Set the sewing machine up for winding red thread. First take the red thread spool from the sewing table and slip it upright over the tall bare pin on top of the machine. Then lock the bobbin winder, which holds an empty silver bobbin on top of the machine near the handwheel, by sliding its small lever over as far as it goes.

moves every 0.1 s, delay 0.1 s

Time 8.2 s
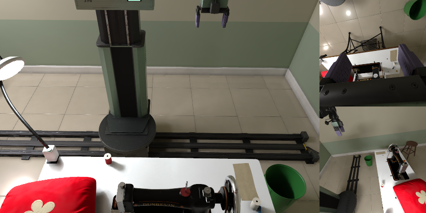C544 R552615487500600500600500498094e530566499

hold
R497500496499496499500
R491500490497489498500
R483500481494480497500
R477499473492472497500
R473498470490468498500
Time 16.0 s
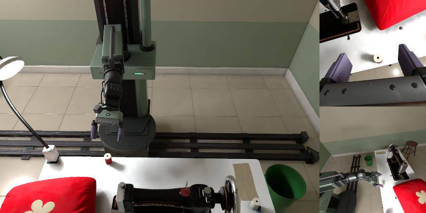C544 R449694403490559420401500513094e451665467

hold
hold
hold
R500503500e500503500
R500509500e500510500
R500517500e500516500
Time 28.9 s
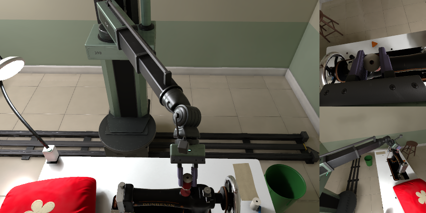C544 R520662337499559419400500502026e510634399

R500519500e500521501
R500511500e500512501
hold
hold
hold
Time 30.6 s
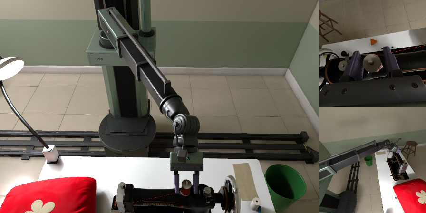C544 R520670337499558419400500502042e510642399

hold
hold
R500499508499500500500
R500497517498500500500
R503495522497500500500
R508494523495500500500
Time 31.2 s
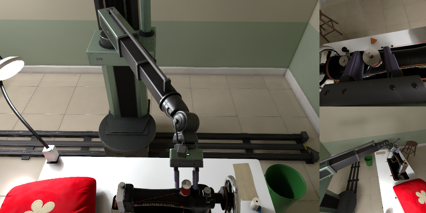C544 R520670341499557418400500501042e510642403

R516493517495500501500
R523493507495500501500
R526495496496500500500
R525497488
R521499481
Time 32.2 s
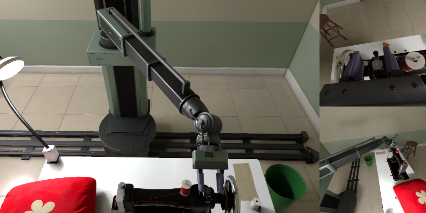C544 R537667334498552415400500502042e526642397

R500506487505500500500
R500505491504500499500
R500503496
hold
hold
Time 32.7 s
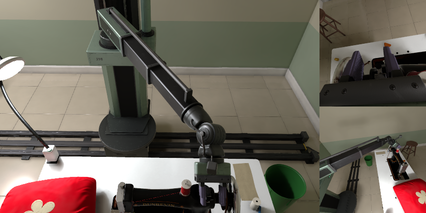C544 R538670328499558419400500502042e527642389

R503500500
R507500500
R508500500
R507500499
R507500499
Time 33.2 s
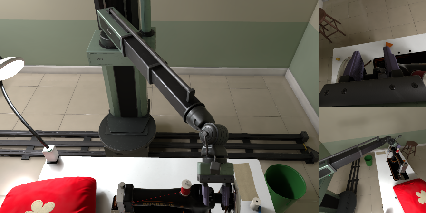C544 R540670328499558419400500502042e529642389

R506500500
hold
hold
R498498503499499500500
R495496508497499500500
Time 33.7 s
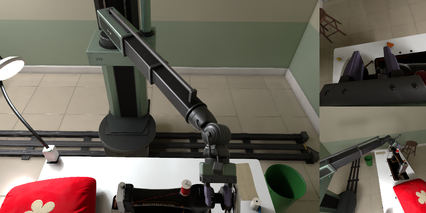C544 R542670328499558419400500502042e530642389

R494493515495500500500
R495492521494500500500
R498492528495500500500
R500494534496500500540
R500496536497500501540
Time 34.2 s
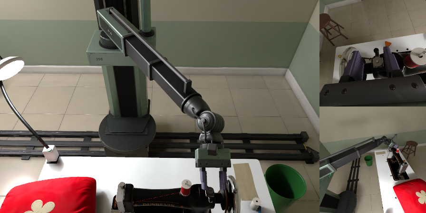C544 R540667339499551414400500501042e528642400

R500498536499500500540
R501500536500501500540
R501500534500501500534
R501499528
R500500520
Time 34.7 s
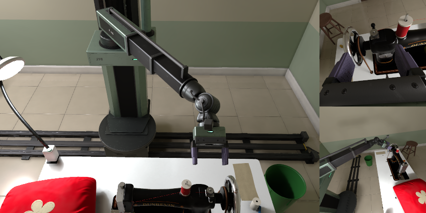C544 R540666359499549413400500502087e527642420

R500500510500500500500
hold
hold
hold
hold
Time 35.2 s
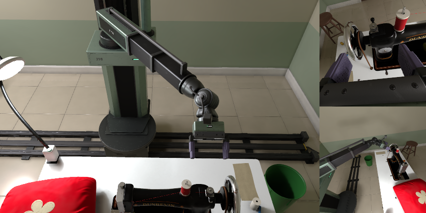C544 R540666363499549413400500502094e527642426

hold
hold
hold
hold
hold
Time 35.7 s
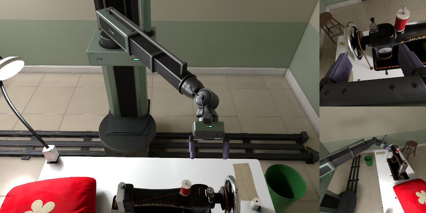C544 R540666363499549413400500502094e527642426

done
